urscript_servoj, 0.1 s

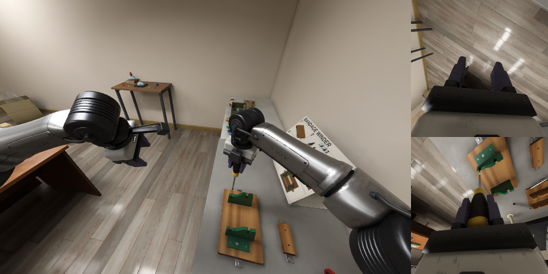R joints 102 -4 -92 58 -78 94 68, 578 100 282, 0 0 -100, -9 -100 0, 31. L joints 121 73 -90 129 -87 100 -5, 404 352 369, 39 13 -91, -78 -48 -40, 52. Torso joints 349. Base. Head 29 37. Camera 236 42 653, 70 38 -60, 48 -88 0
servoj([1.7854, -0.0766, -1.6004, 1.0146, -1.3650, 1.6417, 1.1899]) # right
rq_move(172) # right
servoj([2.1153, 1.2731, -1.5699, 2.2540, -1.5233, 1.7540, -0.0951]) # left
rq_move(114) # left
set_torso([0.349])
set_base([0.000, 0.000, 0.0000])
set_head([0.4996, 0.6445])

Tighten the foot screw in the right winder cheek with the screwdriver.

servoj([1.7794, -0.0672, -1.5680, 1.0962, -1.3795, 1.6527, 0.7689]) # right
rq_move(255) # right
set_base([0.000, 0.000, -0.0001])
